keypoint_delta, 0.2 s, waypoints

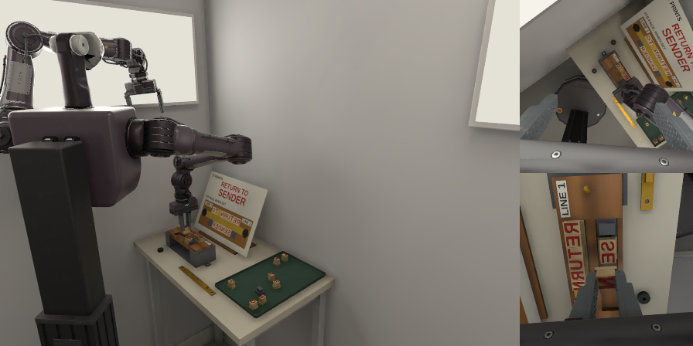R -322 607 1297, 1 100 0, -73 0 -69, 19. L -458 126 1366, 10 99 12, 99 -10 3, 110. Base. Camera 738, 0 28 96, 100 1 0

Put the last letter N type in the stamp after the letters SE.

R492501503494500493505499507 L501500499500499500500499500
